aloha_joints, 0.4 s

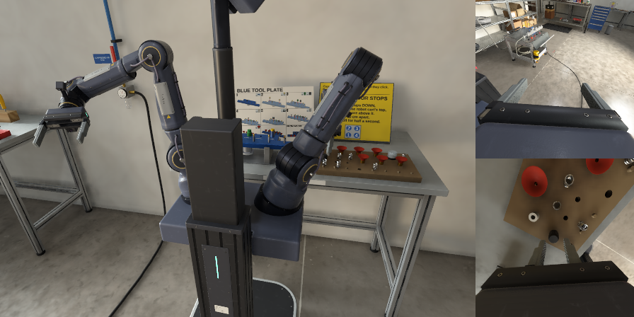R joints 36 17 31 109 -33 59 -114, 400 -307 64, 0 1 -100, -81 -59 0, 36. L joints 113 -11 11 101 -58 89 -69, -169 475 297, -86 -32 -41, -35 94 0, 110. Torso joints 485. Base. Camera -784 -235 608, 86 24 -46, 24 -97 -4
[1.971, -0.193, 0.196, 1.765, -1.017, 1.545, -1.202, 1.00, 0.626, 0.288, 0.543, 1.903, -0.579, 1.034, -1.988, 0.32, 0.485, 0.000, 0.000, 0.000]

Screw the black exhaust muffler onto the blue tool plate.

[1.971, -0.193, 0.196, 1.765, -1.017, 1.545, -1.202, 1.00, 0.622, 0.302, 0.537, 1.908, -0.593, 1.019, -1.974, 0.32, 0.485, 0.000, 0.000, 0.000]
